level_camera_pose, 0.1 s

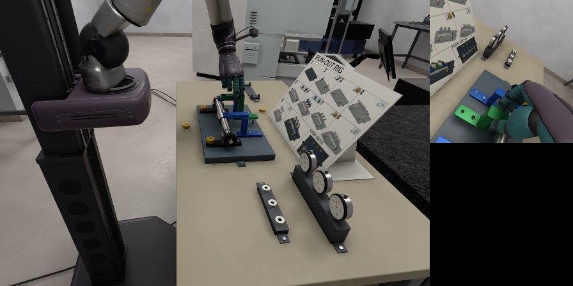R 91 320 808, 15 99 8, 15 5 -99, 16, tips 16 37 126, 22 68 128, 1 67 132, -10 40 66, -21 39 60. Base. Camera 1331, 2 55 84, 100 -4 0
R523580452515599508515505401016t500500500i500500500m500500500r500500500l500500500 B500500500

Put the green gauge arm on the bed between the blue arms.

R523580452515599507515505401001t501534485i499482495m502484495
